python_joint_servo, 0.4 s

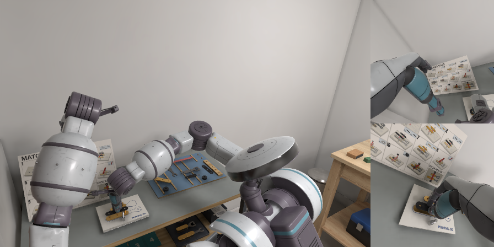R joints 143 -5 -96 93 74 -102 122, 664 273 72, 1 2 -100, 89 -46 0, 0, tips 21 50 153, 34 69 155, 9 65 153. L joints 144 68 -54 106 82 -96 38, 659 397 449, 24 -8 -97, -97 -4 -24, 119, tips 22 14 152, 30 -130 154, 6 -130 154. Torso joints 271. Base. Camera -163 690 884, 64 -65 -40, -70 -71 3
right.servo_j([2.487, -0.083, -1.677, 1.618, 1.294, -1.772, 2.136])
right.gripper.move(0.000)
right.move_thumb(0.021, 0.050, 0.153)
right.move_index(0.034, 0.069, 0.155)
right.move_middle(0.009, 0.065, 0.153)
left.servo_j([2.520, 1.185, -0.942, 1.847, 1.427, -1.681, 0.666])
left.gripper.move(0.119)
left.move_thumb(0.022, 0.014, 0.152)
left.move_index(0.030, -0.130, 0.154)
left.move_middle(0.006, -0.130, 0.154)
torso.move(0.271)
base.move(0.000, 0.000, 0.000)

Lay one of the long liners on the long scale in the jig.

right.servo_j([2.482, -0.083, -1.680, 1.619, 1.290, -1.770, 2.139])
right.move_thumb(0.022, 0.055, 0.151)
right.move_index(0.033, 0.066, 0.154)
right.move_middle(0.009, 0.066, 0.153)
